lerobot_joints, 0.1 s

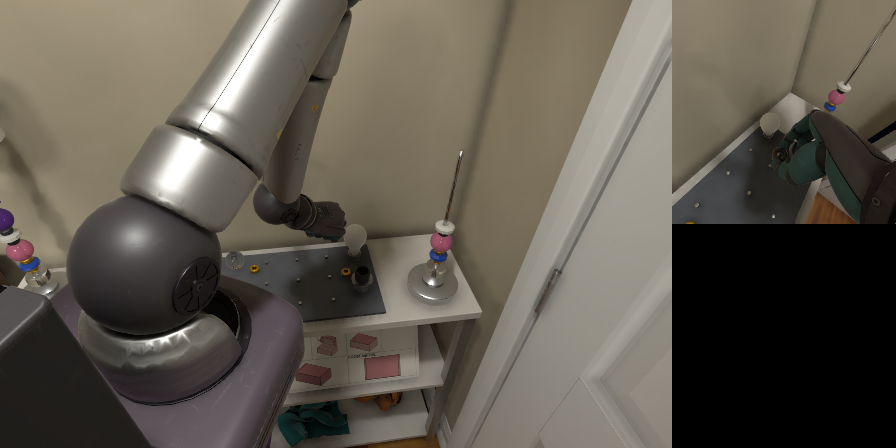R joints 12 59 19 122 31 -49 18, 512 17 193, 31 28 -91, 66 -75 0, 9, tips 16 29 124, 15 63 126, 7 44 65, -10 41 58, -21 41 52. Torso joints 854. Base. Camera -117 -219 765, 74 23 -64, 30 -95 0
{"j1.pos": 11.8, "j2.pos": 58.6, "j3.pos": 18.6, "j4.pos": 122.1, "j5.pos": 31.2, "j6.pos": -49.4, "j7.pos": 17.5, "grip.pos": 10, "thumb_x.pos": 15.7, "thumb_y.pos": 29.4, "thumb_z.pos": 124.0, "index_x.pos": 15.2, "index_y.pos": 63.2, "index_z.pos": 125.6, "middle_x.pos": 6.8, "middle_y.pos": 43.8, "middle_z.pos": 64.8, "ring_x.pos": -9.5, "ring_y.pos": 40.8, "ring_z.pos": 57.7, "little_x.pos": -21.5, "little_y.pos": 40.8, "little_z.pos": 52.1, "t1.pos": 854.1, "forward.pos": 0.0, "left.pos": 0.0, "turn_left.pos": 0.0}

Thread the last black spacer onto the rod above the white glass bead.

{"j1.pos": 14.2, "j2.pos": 47.6, "j3.pos": 18.3, "j4.pos": 123.6, "j5.pos": 45.3, "j6.pos": -43.3, "j7.pos": 13.2, "grip.pos": 0, "thumb_x.pos": 16.7, "thumb_y.pos": 43.2, "thumb_z.pos": 120.0, "index_x.pos": 17.5, "index_y.pos": 50.4, "index_z.pos": 121.4, "middle_x.pos": 6.8, "middle_y.pos": 44.8, "middle_z.pos": 62.8, "ring_x.pos": -10.5, "ring_y.pos": 41.8, "ring_z.pos": 56.7, "little_x.pos": -21.3, "little_y.pos": 41.0, "little_z.pos": 51.3, "t1.pos": 854.2, "forward.pos": -0.1, "left.pos": 0.0, "turn_left.pos": 0.0}
